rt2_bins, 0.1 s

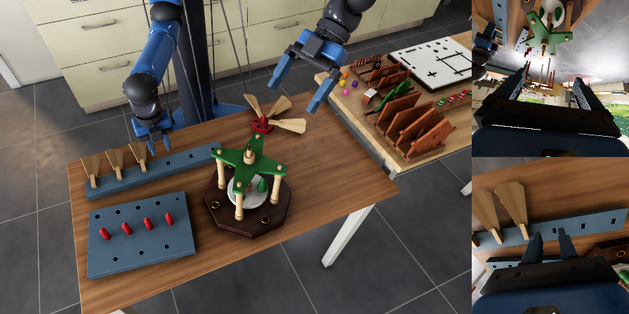R 284 -481 809, 0 1 -100, 43 90 1, 33. L 592 -310 1076, -6 -69 -72, 100 -9 0, 94. Base. Camera 836 -761 1512, -41 45 -79, 75 66 -1

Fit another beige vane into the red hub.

0 124 114 127 128 127 126 165 128 128 128 128 128 128 0 128 128 128
